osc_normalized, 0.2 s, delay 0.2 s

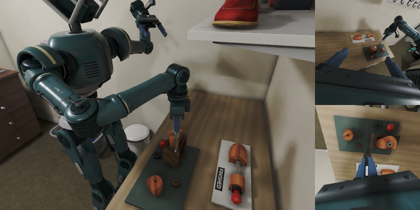R 512 -77 255, 1 0 -100, -36 93 0, 7. L 257 285 509, 72 -41 -56, -44 -89 10, 110. Base. Camera 698 -606 686, -38 77 -51, 90 43 -3

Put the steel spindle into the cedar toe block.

[-0.085, 0.185, 0.107, -0.002, -0.007, 0.131, 0.99, 0.000, 0.000, 0.000, 0.000, 0.000, 0.000, -1.00, 0.000, 0.000, 0.000]
